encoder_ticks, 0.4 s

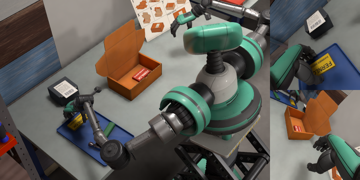R joints 38 91 -26 103 126 -55 -50, 493 -353 957, 13 16 -98, 61 76 20, 51, tips 15 14 125, 21 80 125, 4 80 126, -12 80 121, -27 82 109. L joints 54 62 -48 97 50 -61 35, 593 342 822, -1 1 -100, -100 -6 1, 66, tips 16 -7 124, 21 -88 126, 4 -86 125, -12 -86 122, -28 -87 109. Torso joints 200. Base. Camera -451 953 2140, 51 -50 -70, -74 -67 -6
2479,3085,1749,3216,3485,1422,1479,51,15,14,125,21,80,125,4,80,126,-12,80,121,-27,82,109,2665,2759,1504,3149,2620,1357,2442,66,16,-7,124,21,-88,126,4,-86,125,-12,-86,122,-28,-87,109,200,0,0,2048

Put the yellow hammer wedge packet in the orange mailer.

2479,3084,1749,3216,3485,1422,1480,51,15,13,124,21,80,125,4,80,126,-12,80,121,-28,82,109,2643,2749,1496,3135,2599,1385,2450,60,15,-9,124,21,-85,126,4,-85,125,-12,-85,122,-28,-88,109,200,0,0,2048
